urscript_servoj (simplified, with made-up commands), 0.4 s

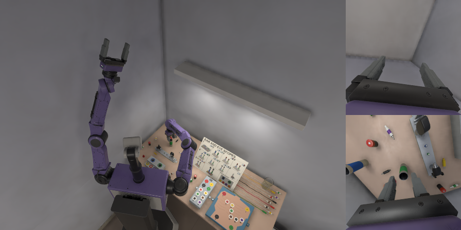R joints 100 9 55 56 -38 -83 16, 623 -89 119, 0 0 -100, -72 69 0, 43. L joints 164 5 81 26 64 3 -20, 341 89 1160, 36 -32 87, 69 -54 -48, 94. Torso joints 744. Base. Camera -432 -293 1577, 67 12 -73, 16 -99 -1
right: servoj([1.7495, 0.1567, 0.9663, 0.9771, -0.6572, -1.4458, 0.2831])
right: rq_move(139)
left: servoj([2.8590, 0.0899, 1.4061, 0.4464, 1.1191, 0.0484, -0.3501])
left: rq_move(0)
set_torso([0.744])
set_base([0.000, 0.000, 0.0000])

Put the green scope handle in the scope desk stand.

right: servoj([1.7037, 0.1404, 0.9485, 0.9512, -0.6811, -1.3979, 0.2599])
left: servoj([2.8594, 0.0893, 1.4024, 0.4456, 1.1232, 0.0476, -0.3500])
set_base([0.000, 0.000, 0.0005])
